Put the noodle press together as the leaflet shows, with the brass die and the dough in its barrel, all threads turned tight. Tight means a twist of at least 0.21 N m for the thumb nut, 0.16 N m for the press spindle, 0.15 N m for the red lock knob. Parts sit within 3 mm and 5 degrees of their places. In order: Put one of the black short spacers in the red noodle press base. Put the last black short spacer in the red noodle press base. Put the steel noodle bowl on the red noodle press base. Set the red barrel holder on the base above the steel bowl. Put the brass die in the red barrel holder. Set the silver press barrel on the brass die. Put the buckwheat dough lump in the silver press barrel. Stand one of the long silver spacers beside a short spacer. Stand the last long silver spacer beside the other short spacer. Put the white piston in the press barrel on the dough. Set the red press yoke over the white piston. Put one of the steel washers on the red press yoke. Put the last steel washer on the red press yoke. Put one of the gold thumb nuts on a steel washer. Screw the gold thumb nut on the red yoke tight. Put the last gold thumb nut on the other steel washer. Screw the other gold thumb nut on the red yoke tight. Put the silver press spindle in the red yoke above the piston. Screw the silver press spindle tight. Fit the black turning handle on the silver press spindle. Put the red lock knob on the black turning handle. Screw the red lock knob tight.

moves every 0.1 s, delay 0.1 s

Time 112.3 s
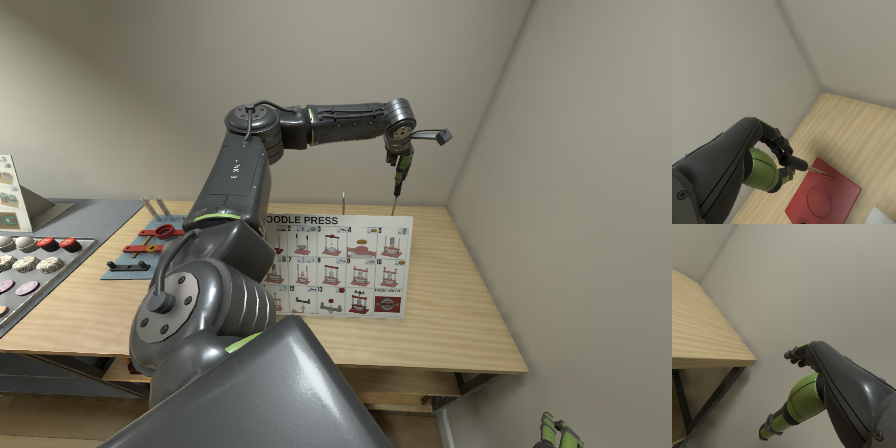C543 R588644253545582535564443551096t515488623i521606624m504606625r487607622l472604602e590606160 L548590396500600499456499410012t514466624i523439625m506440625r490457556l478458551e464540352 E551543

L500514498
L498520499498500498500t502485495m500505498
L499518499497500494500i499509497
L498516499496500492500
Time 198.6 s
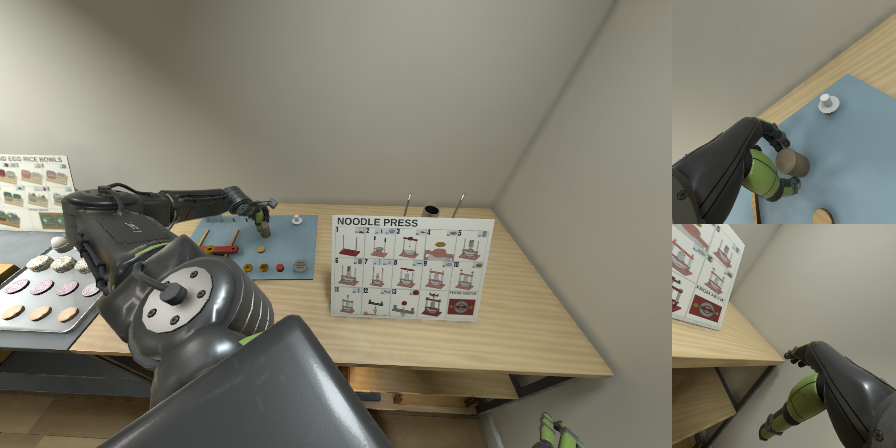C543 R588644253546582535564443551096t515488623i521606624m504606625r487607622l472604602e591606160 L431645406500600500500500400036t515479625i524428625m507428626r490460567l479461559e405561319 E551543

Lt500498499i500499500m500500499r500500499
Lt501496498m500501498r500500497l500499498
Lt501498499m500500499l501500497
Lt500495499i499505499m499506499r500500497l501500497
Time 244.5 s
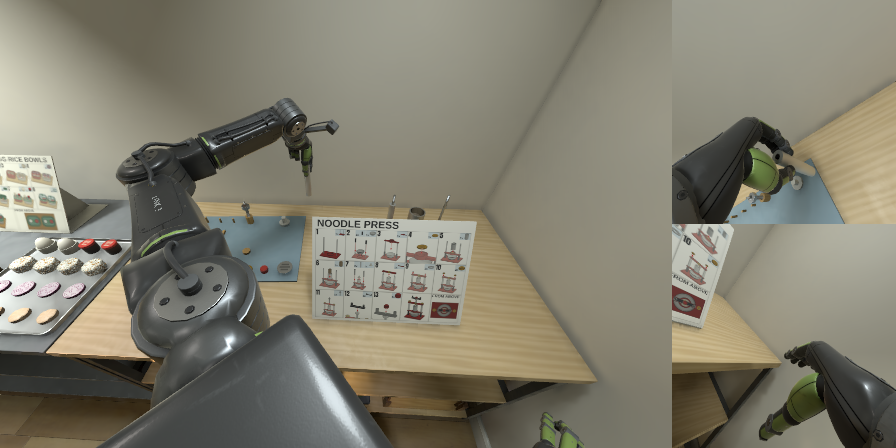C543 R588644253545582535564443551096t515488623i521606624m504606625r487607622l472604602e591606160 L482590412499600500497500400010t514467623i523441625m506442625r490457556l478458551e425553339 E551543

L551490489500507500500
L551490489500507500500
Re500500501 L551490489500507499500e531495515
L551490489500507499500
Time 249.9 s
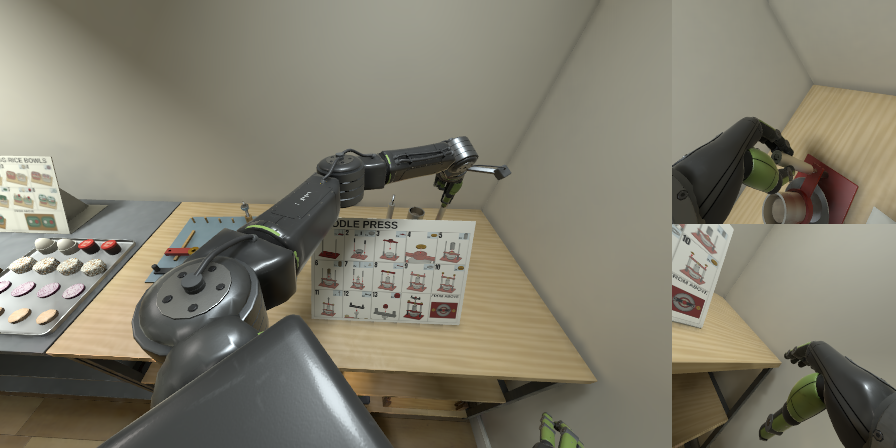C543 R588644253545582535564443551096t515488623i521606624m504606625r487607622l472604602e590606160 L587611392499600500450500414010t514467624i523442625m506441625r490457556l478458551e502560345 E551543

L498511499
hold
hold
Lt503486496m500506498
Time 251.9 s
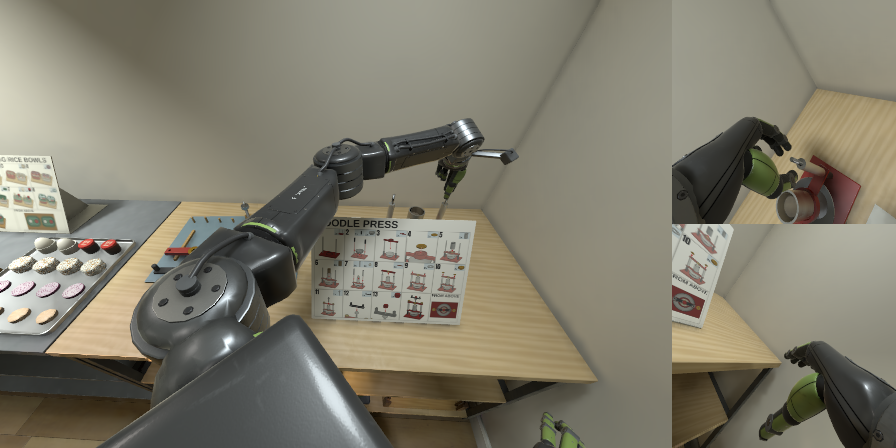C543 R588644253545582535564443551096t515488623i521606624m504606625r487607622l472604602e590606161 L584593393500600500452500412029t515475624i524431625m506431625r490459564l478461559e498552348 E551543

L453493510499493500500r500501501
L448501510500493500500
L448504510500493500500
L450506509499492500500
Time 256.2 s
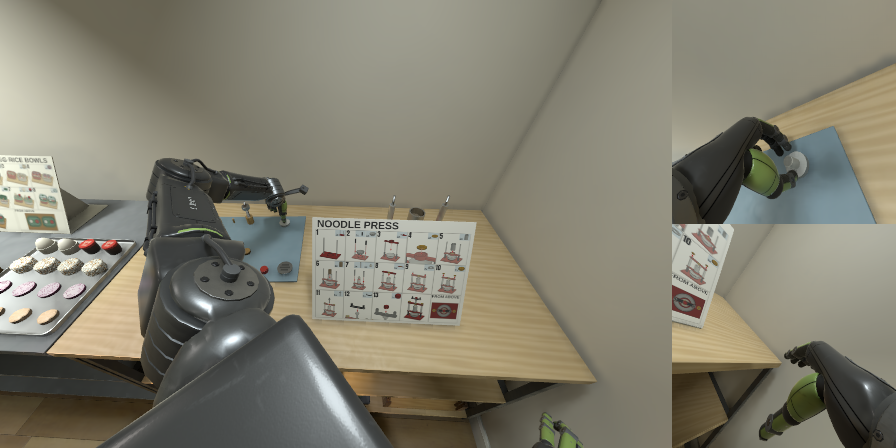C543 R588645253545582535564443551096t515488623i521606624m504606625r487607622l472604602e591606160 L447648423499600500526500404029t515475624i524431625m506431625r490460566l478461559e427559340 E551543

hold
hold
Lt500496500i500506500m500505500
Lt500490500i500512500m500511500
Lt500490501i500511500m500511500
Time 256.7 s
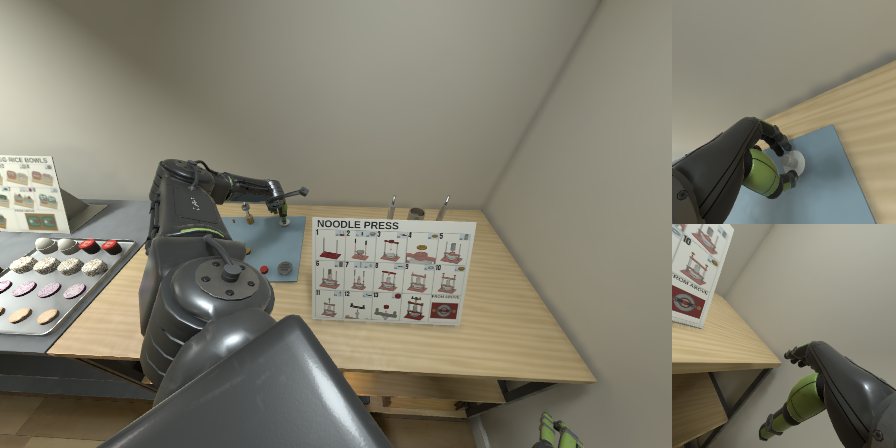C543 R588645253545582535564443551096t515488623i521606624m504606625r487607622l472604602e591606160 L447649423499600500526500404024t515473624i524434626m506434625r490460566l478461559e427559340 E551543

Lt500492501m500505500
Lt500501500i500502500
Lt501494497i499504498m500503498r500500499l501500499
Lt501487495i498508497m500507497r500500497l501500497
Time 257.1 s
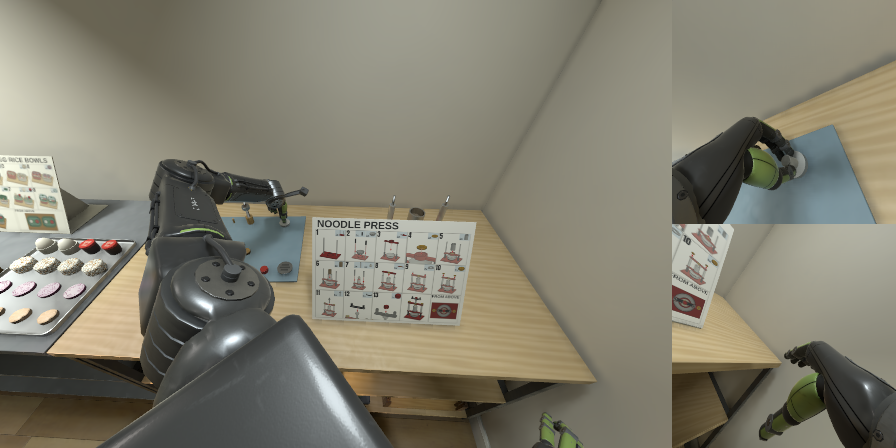C543 R588645253545582535564443551096t515488623i521606624m504606625r487607622l472604602e591606160 L447649423499600500526500404013t515468625i524441626m506440626r490460566l478461559e427559340 E551543

Lt502482493i498508496m500508496
Lt501489496i499506498m500505498r500500497l501500497
Lr500500497
Ll500500498
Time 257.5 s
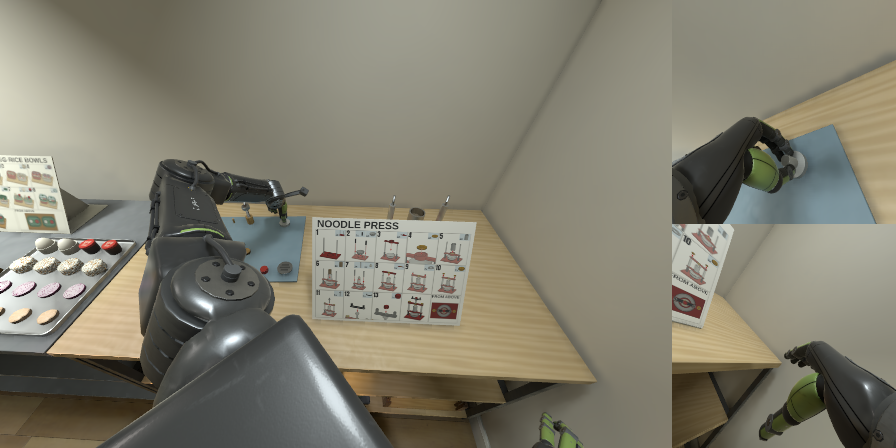C543 R588645253545582535564443551096t515488623i521606624m504606625r487607622l472604602e591606160 L447649423499600500526500404010t515466623i524442625m506441625r490460562l479461556e427559340 E551543

Lt501489497r500500497l500500498
Ll500500498
L501496499t501488497i498507498r500499497l500499498
L503486499500501500500t501487496l500499498
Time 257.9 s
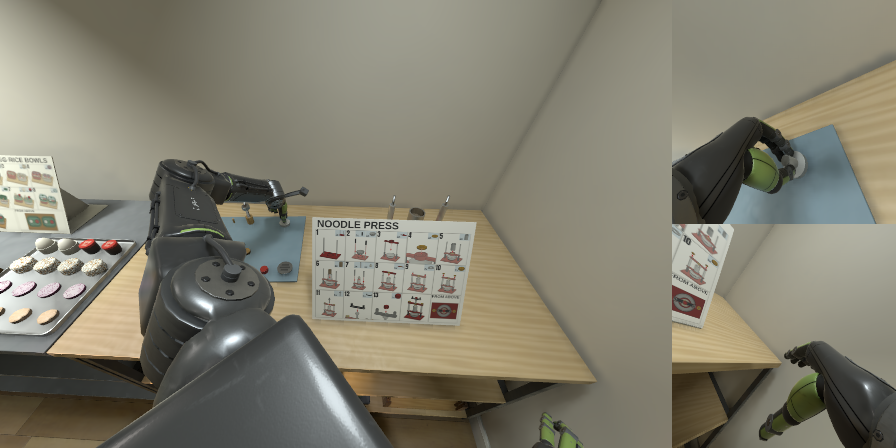C543 R588645253545582535564443551096t515488623i521606624m504606625r487607622l472604602e591606160 L447649423499600500526500404010t515467624i524442625m506441625r490460558l479460553e427559340 E551543

L507474498500502500500m500506497
L520467494500504500500r500499499l500499499
L534466490500506500500i499508497
L542467488500508500500t502485495r500499499l500499499
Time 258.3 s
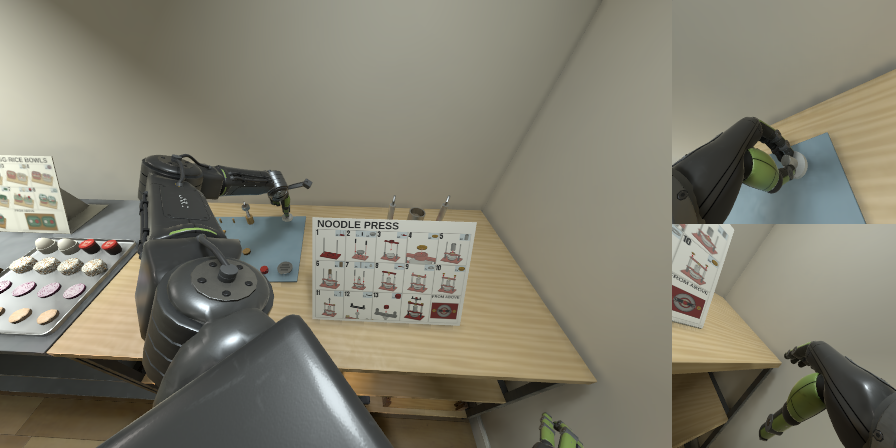C543 R588644253546582535564443551096t515488623i521606624m504606625r487607622l472604602e591606160 L456636421499600500521500402010t515466624i524442626m506441625r490459557l478459551e424555338 E551543

L545469488500509500500m499507497r499499499
L545470488500509499500t502484494i498508497r499499499
L546469489500509499500
L545469488500509500500
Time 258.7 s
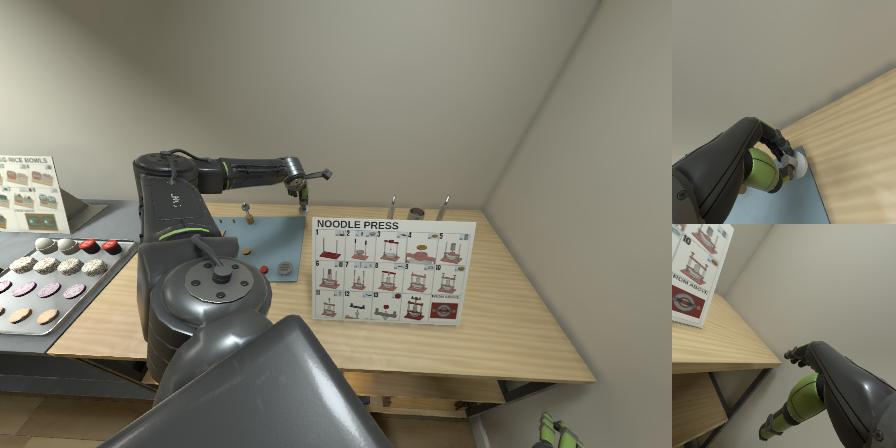C543 R588645253545582535564443551096t515488623i521606624m504606625r487607622l472604602e591606160 L475623416500600501508501400009t515466623i524442625m506442625r490458556l478458551e424555339 E551543

L546470488500509500500
L546470488500509500500
L546469488499509500500
L545469488499509500500
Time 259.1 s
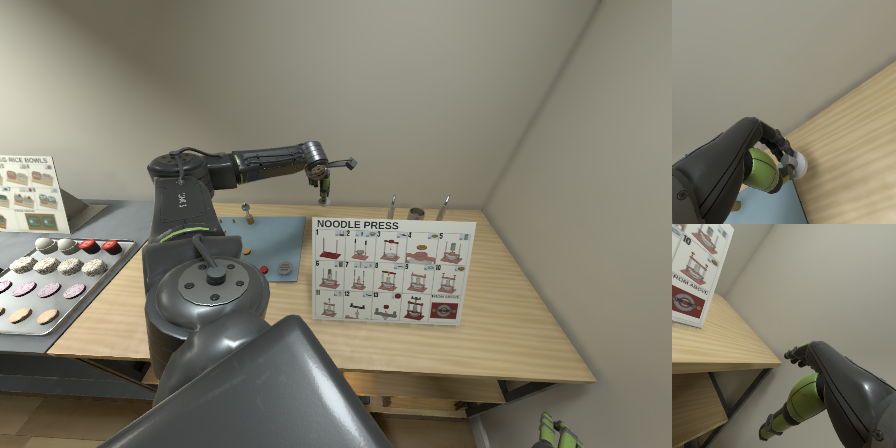C543 R588645253545582535564443551096t515488623i521606624m504606625r487607622l472604602e591606160 L495610411499600500494500400009t515466623i524442625m506442625r490458556l478458551e430556343 E551543

L545469488500509500500
L545469487500509500500
L545469487500509500500e526497512
L545470488500509500500
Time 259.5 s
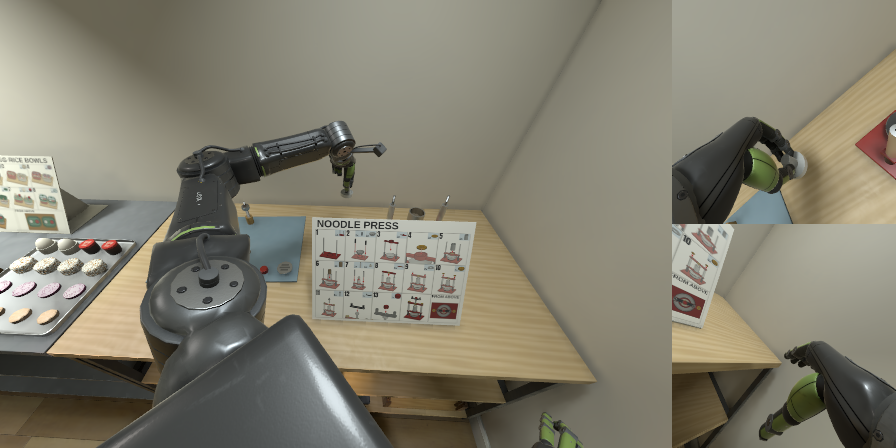C543 R588645253545582535564443551096t515488623i521606624m504606625r487607622l472604602e590606160 L514598406499600500480500402009t515466623i524442625m506442625r490458556l478458551e441557348 E551543

L546471488500509500500t501486495r500499500
L547474487500509499500
L549477486501509499500
L550480486501509500500
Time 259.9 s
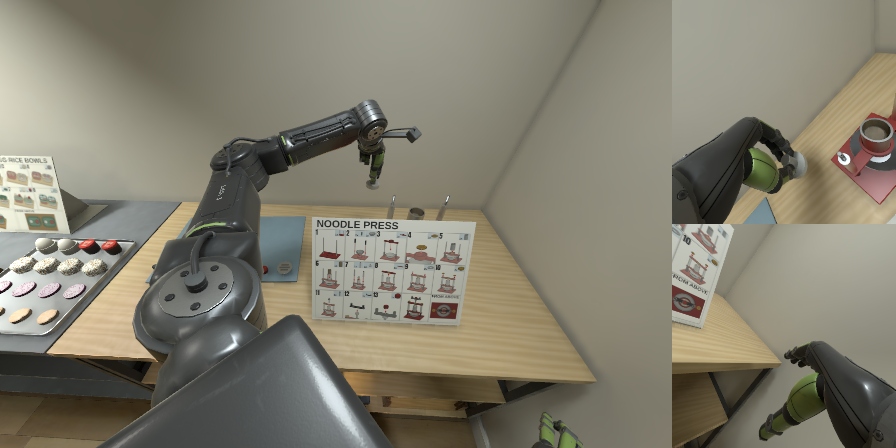C543 R588644253545582535564443551096t515488623i521606624m504606625r487607622l472604602e590606160 L538586400500600500465500406009t515466623i524442625m506442625r490457556l478458551e457556352 E551543

L551485486500509500500
L552491485500509500500
L551498485501509500500
L544512487501507499500
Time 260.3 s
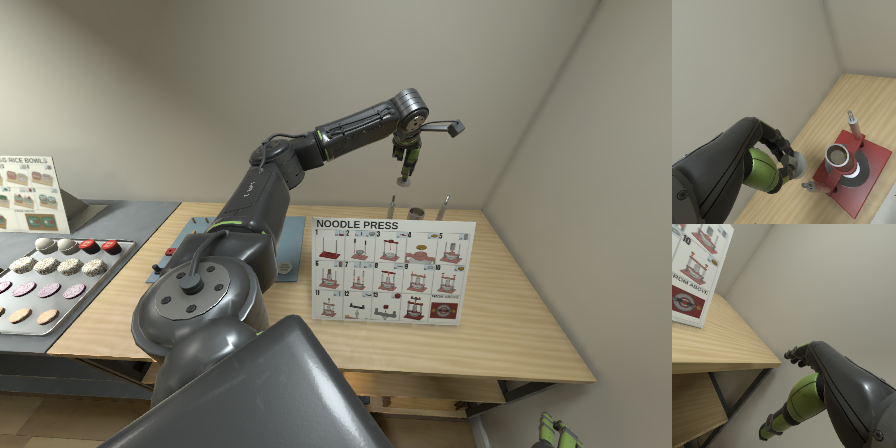C543 R588644253545582535564443551096t515488623i521606624m504606625r487607622l472604602e590606160 L557583395499600500454500411009t515466623i524442625m506442625r490457556l478458551e475555353 E551543

L534527490500505499500e523508497
L518539494500503500500
L505543498
L499537499
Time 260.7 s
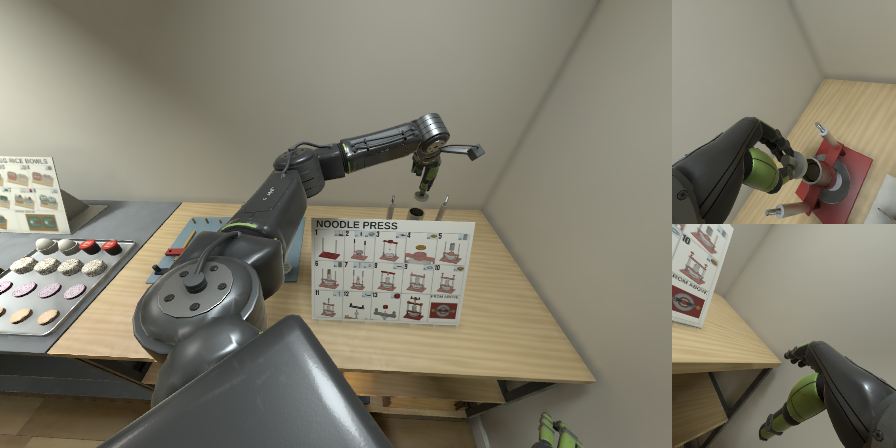C543 R588645253545582535564443551096t515488623i521606624m504606625r487607622l472604602e590606160 L567599392499600500450500414009t515466623i524442625m506442625r490457556l478458551e481561352 E551543

L498524499
L499511499
hold
hold
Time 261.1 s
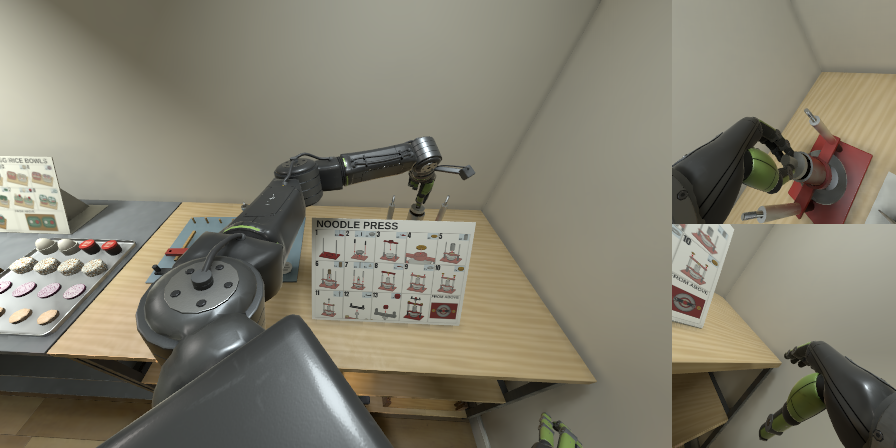C543 R588645253545582535564443551096t515488623i521606624m504606625r487607622l472604602e590606160 L567606392499600500450500413009t515466623i524442625m506442625r490457556l478458551e481564351 E551543

hold
hold
L499499499
L498498499
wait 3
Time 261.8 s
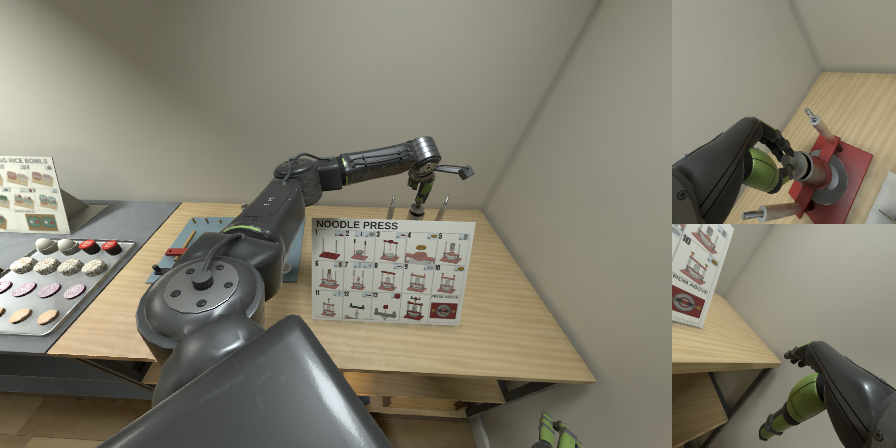C543 R588645253545582535564443551096t515488623i521606624m504606625r487607622l472604602e590606160 L567606392499600500450500413009t515466623i524442625m506442625r490457556l478458551e480564351 E551543

L500500498500500499500
L500502497500500497500
L500502497
hold
L500500499
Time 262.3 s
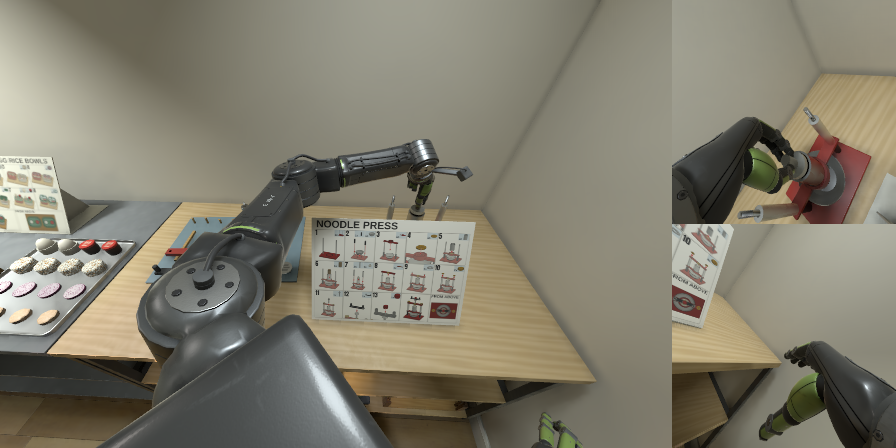C543 R588645253545582535564443551096t515488623i521606624m504606625r487607622l472604602e590606160 L567607392502600500450501413009t515466623i524442625m506442625r490457556l478458551e479565351 E551543

L500502499
L500504499
L500504499
L499504499
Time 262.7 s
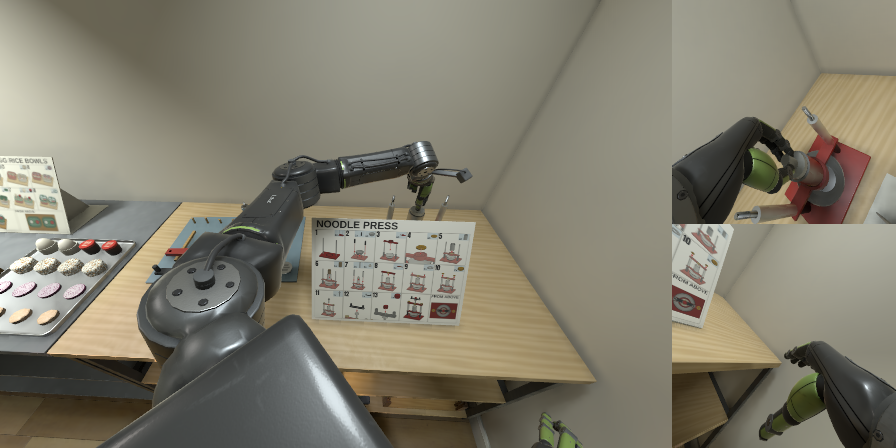C543 R588645253545582535564443551096t515488623i521606624m504606625r487607622l472604602e590606160 L567609392502600500450501413009t515466623i524442625m506442625r490457556l478458551e479566351 E551543

L499504498
L499505498t500486495i498510496
L500505499
L500504499
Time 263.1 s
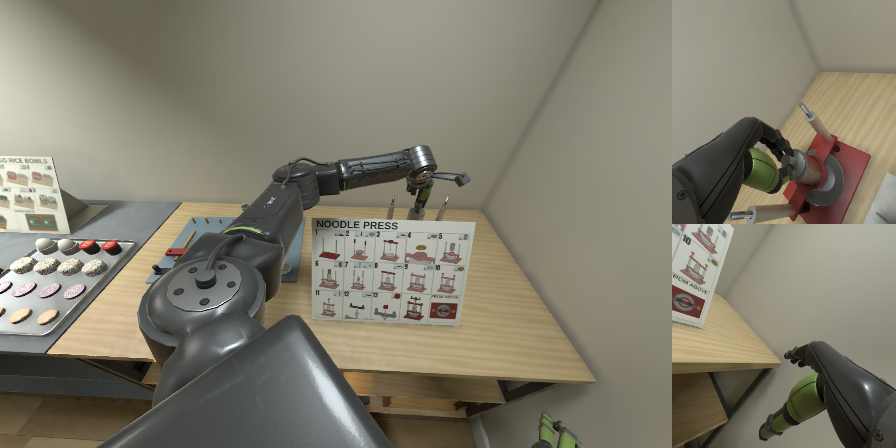C543 R588645253545582535564443551096t515488623i521606624m504606625r487607622l472604602e590606160 L567611392502600500450501413009t514466623i524442625m506442625r490457556l478458551e479567351 E551543

L500504499
L499503499
hold
hold
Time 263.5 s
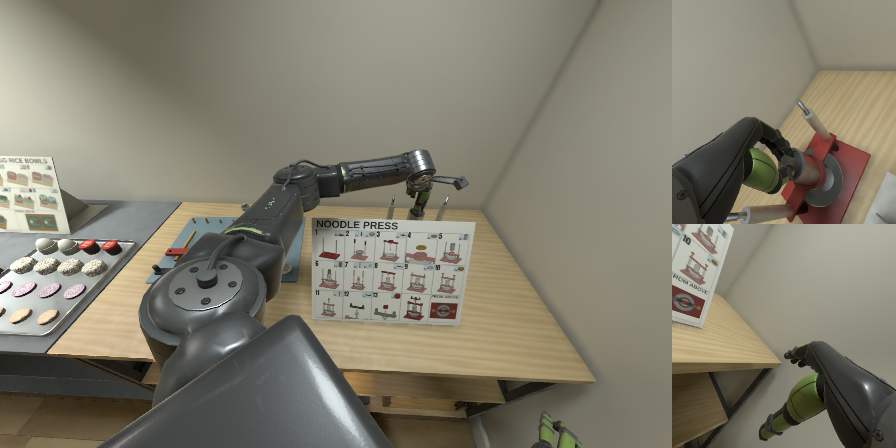C543 R588645253545582535564443551096t515488623i521606624m504606625r487607622l472604602e590606160 L567613392502600500450501413009t514466623i524443625m506442625r490457556l478458551e479567351 E551543

hold
Lt501492498i499504499m500503499
Lt501500500i500501500m500501500
Lt500502500i500498500m500498500
Lt500504500i500496500m500496500
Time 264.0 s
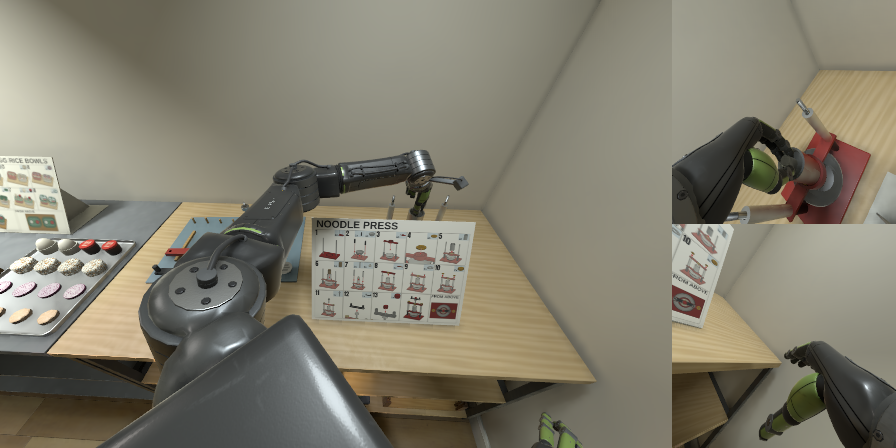C543 R588645253545582535564443551096t515488623i521606624m504606625r487607622l472604602e590606160 L567613392502600500450501413011t514468624i524442625m506441625r490457556l478458551e479567351 E551543

Lt500507500i500491500m500491500r500501502l500501501
Li500491500m500492500r500500504l501503503
Lt501503500i500494500r500501504l500501504
Li500498500m501498500r500503504l501501503
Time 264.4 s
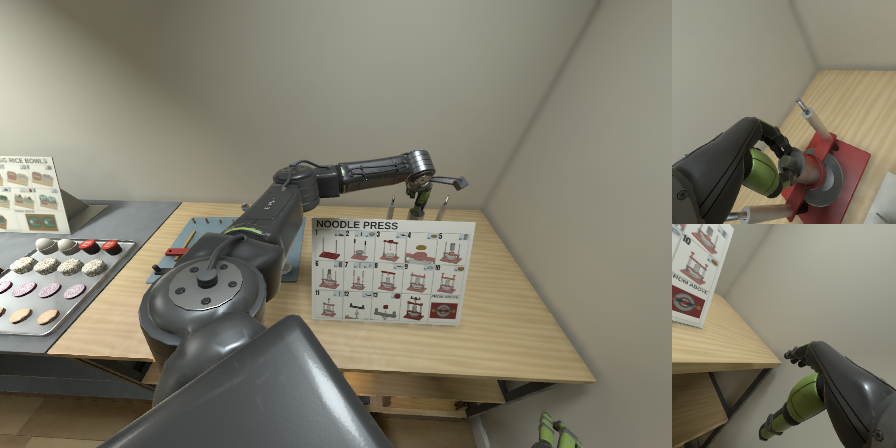C543 R588645253545582535564443551096t515488623i521606624m504606625r487607622l472604602e590606160 L567613392502600500450501413027t514475624i524433625m506432625r490457559l478460553e479567351 E551543

L500492498r500503504l500499504
L500480499r500502504l501501504
L492468501t500512500i500488500m500488500r500500502l501501504e494485503
L479462504r500500502l500500502
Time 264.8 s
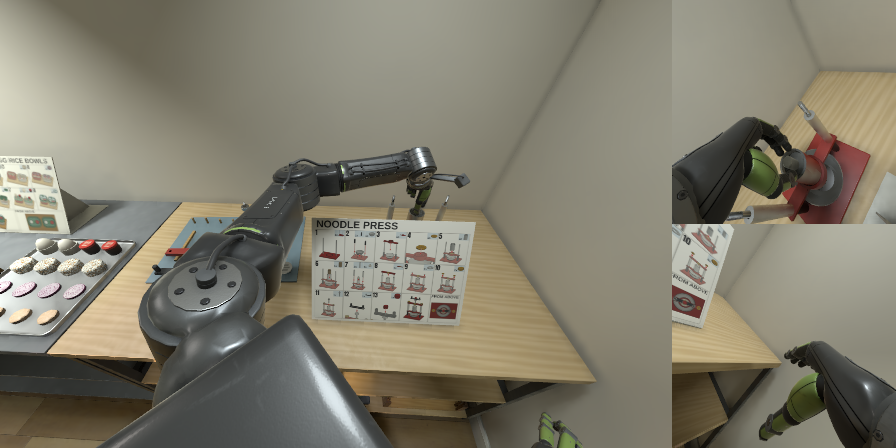C543 R588645253545582535564443551096t515488623i521606624m504606625r487607622l472604602e590606160 L566606392502600500450501413033t515477624i524429625m507428625r490461564l479461559e478564352 E551543

L466464508m500491500r500499501l500500501
L458470509r500499501
L452479508
L449488506500499500500t500501501
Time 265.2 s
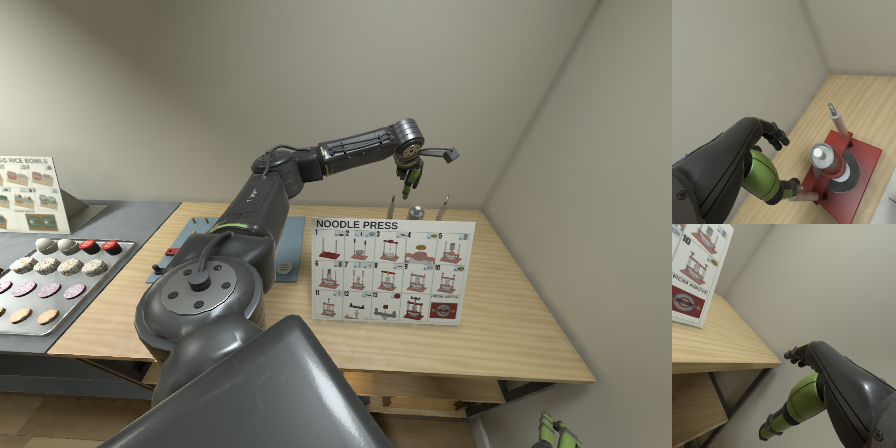C543 R588645253545582535564443551096t515488623i521606624m504606625r487607622l472604602e590606160 L552594396502600501450502413051t515486624i524420625m506420625r490460565l478461560e463559353 E551543

L447495505
L447500503500499500500
L447504502499498500500
L447506501
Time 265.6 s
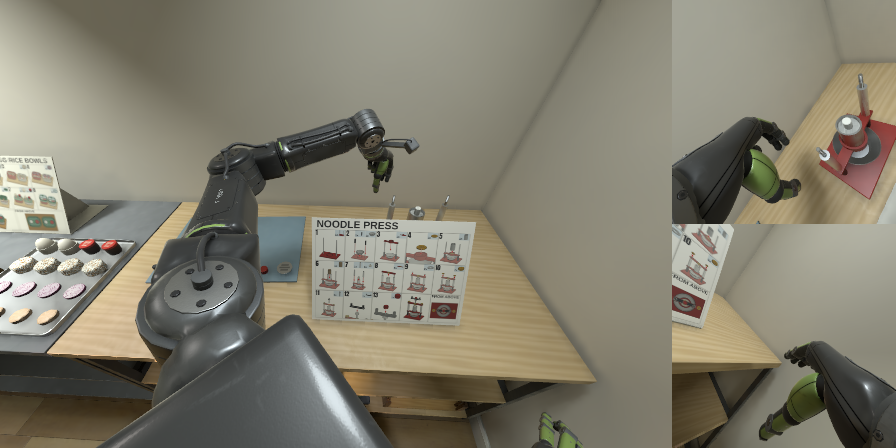C543 R588645253545582535564443551096t515488623i521606624m504606625r487607622l472604602e590606160 L529593398502600501452502413052t514487625i524420625m506420625r490460566l478461560e443558348 E551543

L447507501500498500500
L447508501
L447508500500498501500
L447508500
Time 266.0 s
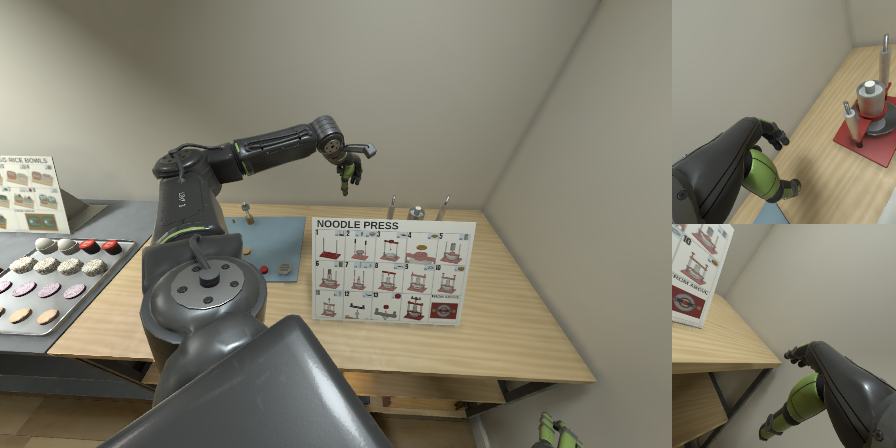C543 R588645253545582535564443551096t515488623i521606624m504606625r487607622l472604602e591606160 L506597399502600501454502411052t514487625i524420625m506420625r490460566l478461560e425553339 E551543

L447509501499498500500
L448509501499498500500e471490474
L447508501500498500500e475491474
L447508501500498500500e477492474
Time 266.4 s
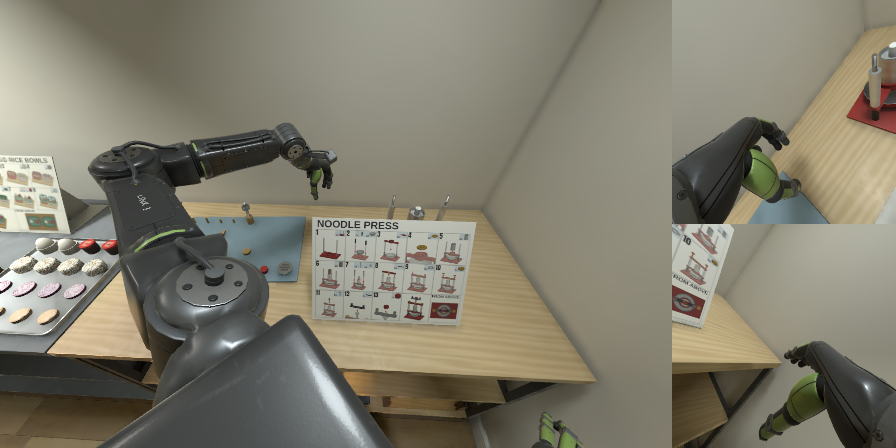C543 R588644253545582535564443551096t515488623i521606624m504606625r487607622l472604602e591606160 L483601400502600500456501410052t514487625i524420625m506420625r490460566l478461560e412548328 E551543

L447508501500498501500
L448508501500498500500
L447509501500498500500
L448509500500498501500
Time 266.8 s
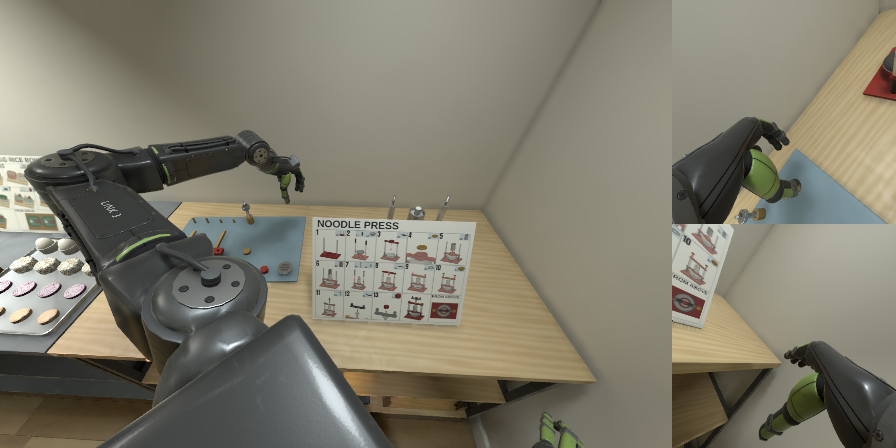C543 R588644253546582535564443551096t515488623i521606624m504606625r487607622l472604602e591606160 L460606401502600500459501409052t514487625i524420625m506420625r490460566l478461560e404545318 E551543

L448510499500498501500
L449512497500497500500
L449514495500497500500e490507483
L450515493500497501500e491509484
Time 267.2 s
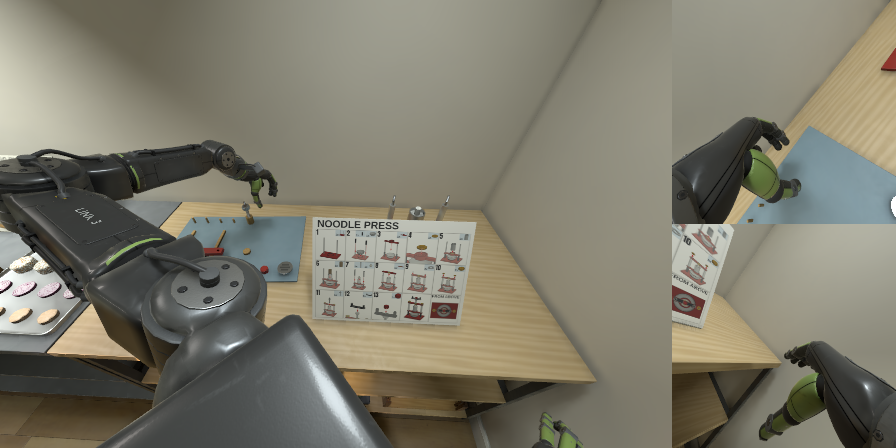C543 R588645253545582535564443551096t515488623i521606624m504606625r487607622l472604602e591606160 L434612400502600500463501407052t514487625i524420625m506420625r490460566l478461560e400545310 E551543

L451517491500496501500e492509485
L452519489500495501500e492513484
L453520487500495501500e493513485
L455522485500495501500e493516484
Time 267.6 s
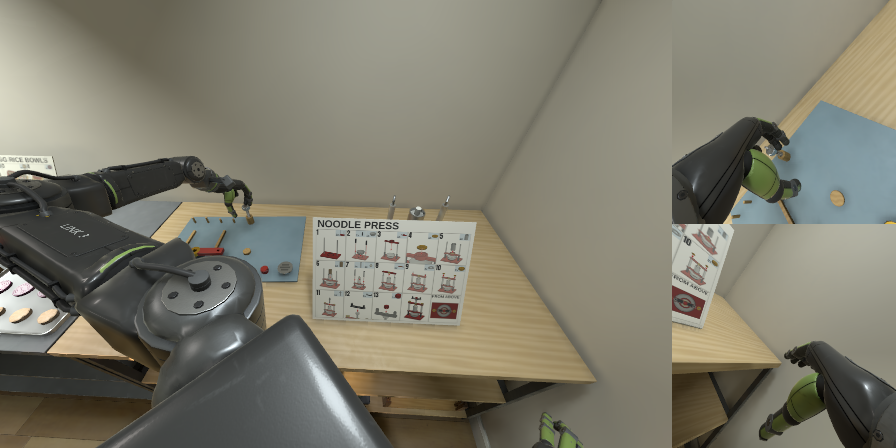C543 R588644253546582535564443551096t515488623i521606624m504606625r487607622l472604602e591606160 L415620397502600500468500405052t514487625i524420625m506420625r490460566l478461560e396550303 E551543

L455522484500495501500e495516485
L456523484500495501500e496519488
L456524483500495501500e497522489
L456523483500495501500
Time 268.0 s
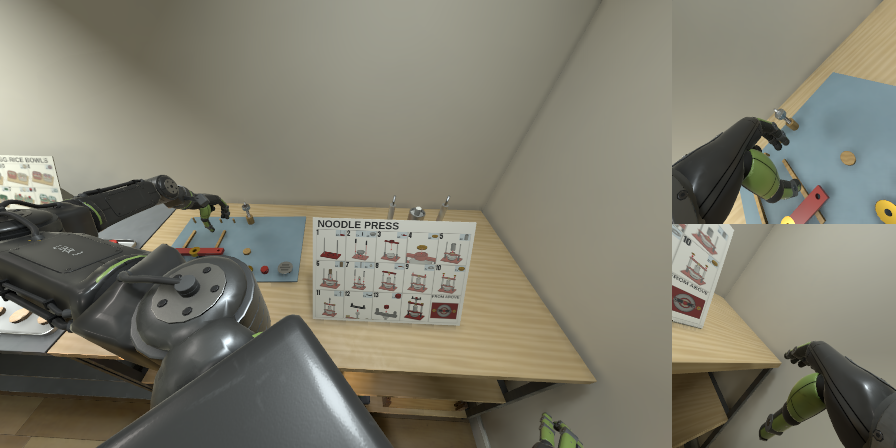C543 R588644253545582535564443551096t515488623i521606624m504606625r487607622l472604602e591605161 L396630390501600500475500403052t514487625i524420625m506420625r490460566l478461560e394558297 E551543

L458522483500495501500
L460522484500495501500
L468520488500496501500
L481518492
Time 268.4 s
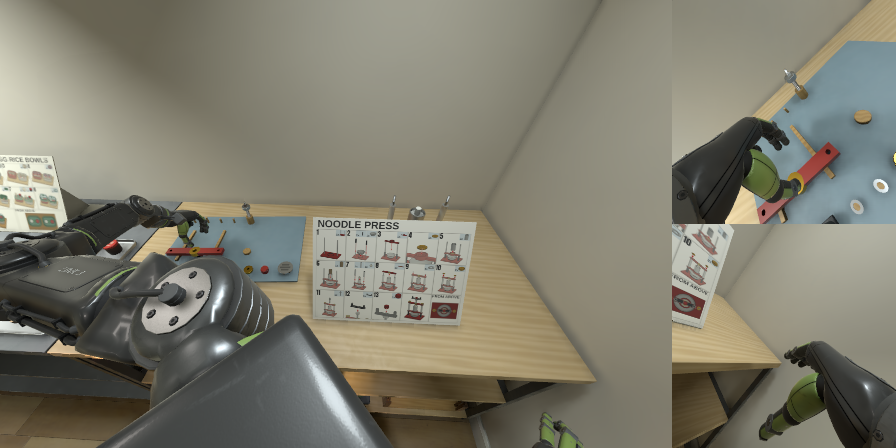C543 R589644253546582535564443551096t515488623i521606624m504606625r487607622l472604602e591606161 L376642383501600500483500402052t514487625i524420625m506420625r490460566l478461560e395569294 E551543

L493512497500499501500
L499505499
hold
hold
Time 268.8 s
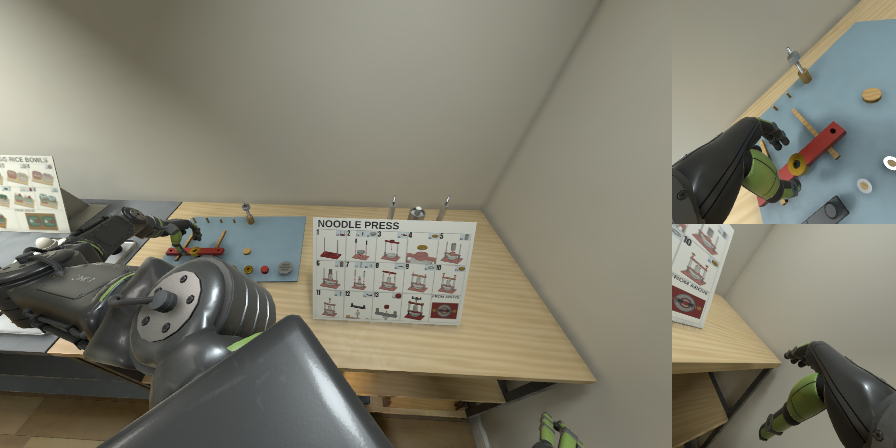C543 R589644253546582535564443551096t515488623i521606624m504606625r487607622l472604602e591606161 L374646382500600500483500401052t514487625i524420625m506420625r490460566l478461560e396572295 E551543

hold
hold
L502498501
L503498501
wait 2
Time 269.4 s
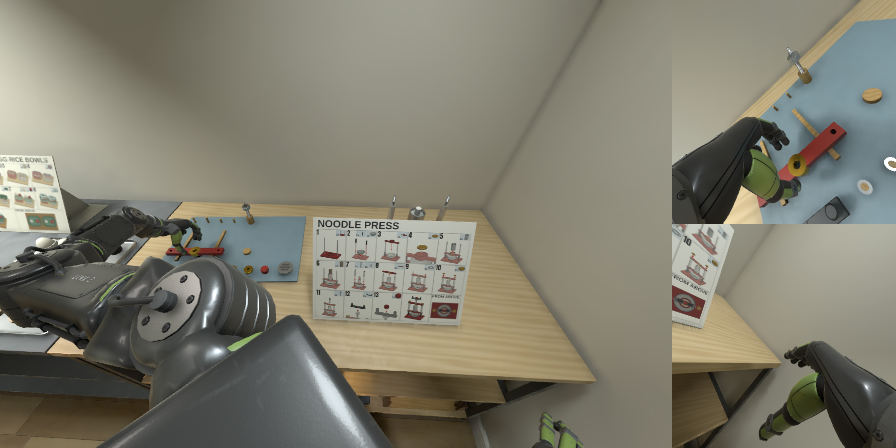C543 R589644253546582535564443551096t515488623i521606624m504606625r487607622l472604602e591606161 L374646382500600500483500401052t514487625i524420625m506420625r490460566l478461560e396571295 E551543

hold
L501508498
L502517497
L502518498500499500500
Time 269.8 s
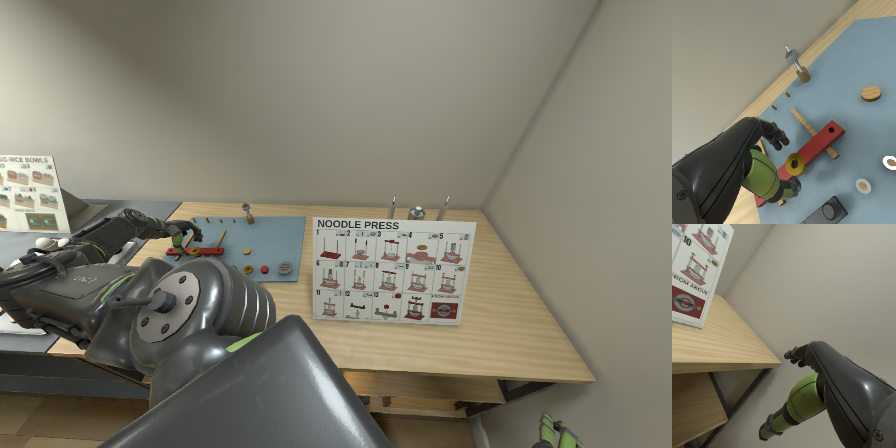C543 R588644253546582535564443551096t515488623i521606624m504606625r487607622l472604602e591606161 L374650382500600499483500401052t514487625i524420625m506420625r490460566l478461560e396574295 E551543

L501514500
L501507500
hold
hold
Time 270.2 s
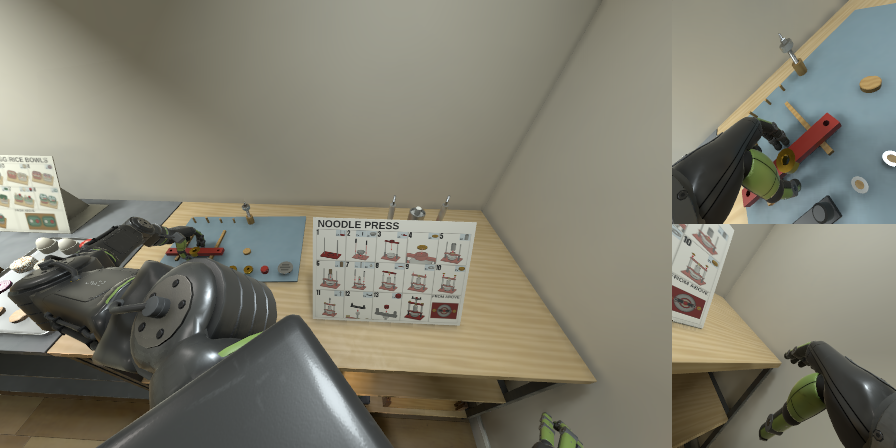C543 R589644253546582535564443551096t515488623i521606624m504606625r487607622l472604602e591606161 L374654382500600500484500401052t514487625i524420625m506420625r490460566l478461560e398577296 E551543

Lt501488500i500512500m500511500
Lm500512500
Lt500489500i500512500m500512500
Lt500492500i500502500m500507500
Lt500491498i499504499m500503499r500500499l500500499
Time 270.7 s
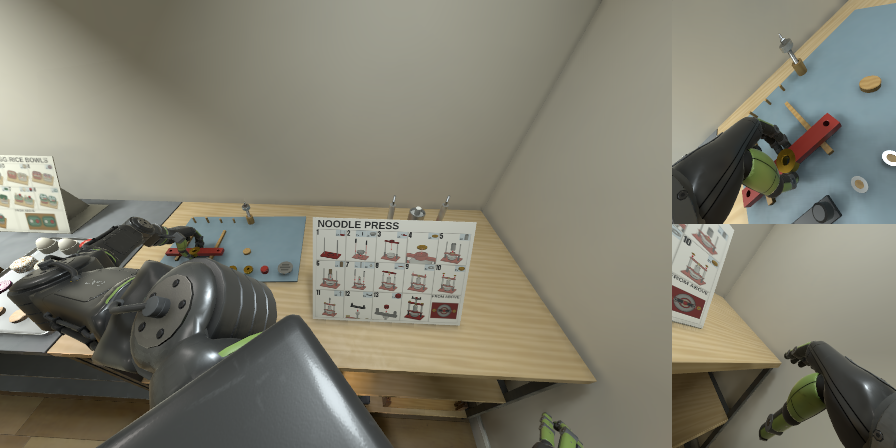C543 R589644253546582535564443551096t515488623i521606624m504606625r487607622l472604602e591606161 L374654382500600500484500401032t515477625i524431626m507430626r490460566l478461560e398577296 E551543

Lt502480493i498509497m499507496r500500497l501500497
Lt502473490i498513496m499511495
Lr500500497l501499497
Lt502473491i498515496m500514495r500500497
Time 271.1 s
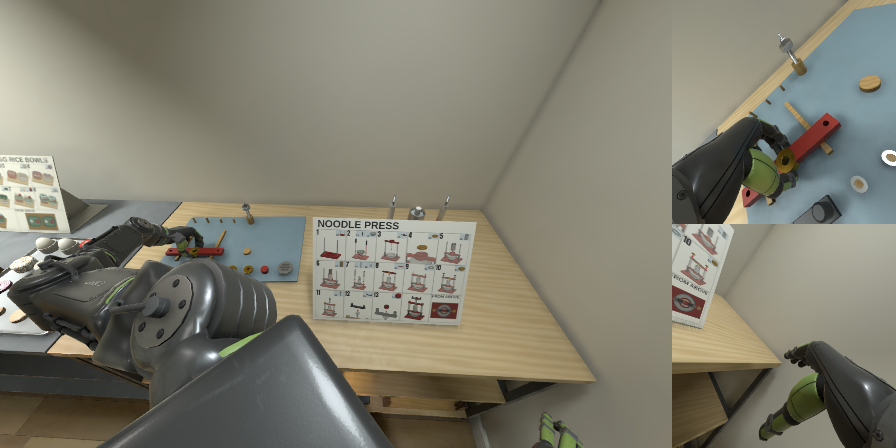C543 R589644253546582535564443551096t515488623i521606624m504606625r487607622l472604602e591606161 L374654381500600499484500401029t515475624i524431625m506430625r490460563l479461557e398577296 E551543

Ll500500498
Lr500500497l500500498
hold
Lr500499497l500499498
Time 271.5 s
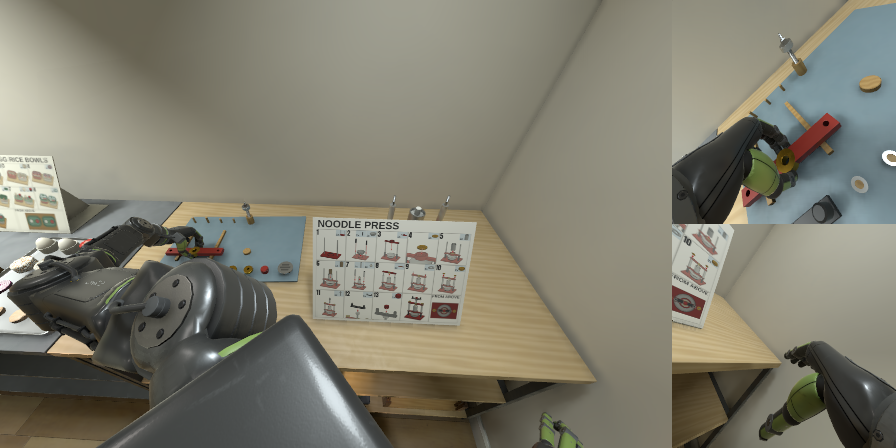C543 R589644253546582535564443551096t515488623i521606624m504606625r487607622l472604602e591606161 L374654381500600500484500401029t515475624i524431625m506431625r490460559l479460554e398577296 E551543

L503492501
L504481503
L511473510r500499499l500499498
L522471522e498476513
